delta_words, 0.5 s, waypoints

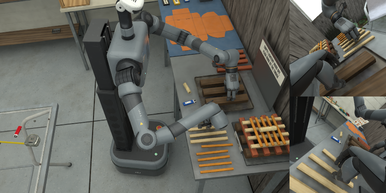R 232 1235 784, 0 100 0, -8 0 100, 22, tips 17 27 124, 25 66 124, 6 66 125, -13 40 67. L 370 1186 948, 0 100 0, -8 0 100, 49, tips 17 -14 124, 27 -80 125, 6 -79 124, -14 -43 57. Base. Camera 2100, -7 77 63, 100 9 0

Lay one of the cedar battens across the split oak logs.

R right 1 away 1 open 1t500500500i500500501m500500500r500500499 L right 24 up 5 away 116 tipaway 0 close 11t500494500i500505500m500506500r500502510
